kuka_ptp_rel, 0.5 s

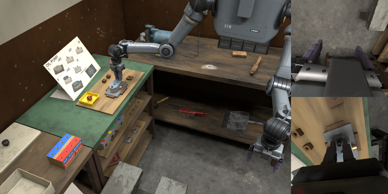R joints 12 24 72 66 -57 -95 -15, 266 -708 88, 0 0 -100, 3 100 0, 20. L joints 29 -1 12 76 -27 -105 16, 579 276 162, 0 0 -100, 0 -100 0, 94. Torso joints 614. Base. Camera 1337 219 1044, -65 -43 -63, -52 85 -5

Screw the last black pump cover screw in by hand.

R: PTP_REL {A1 -0.26, A2 2.99, A3 -0.27, A4 -4.39, A5 -11.16, A6 2.14, A7 -53.22}
L: PTP_REL {A1 -0.09, A2 0.07, A3 -0.05, A4 -0.12, A5 0.00, A6 0.20, A7 0.03}
SET_torso({t1 1.4})
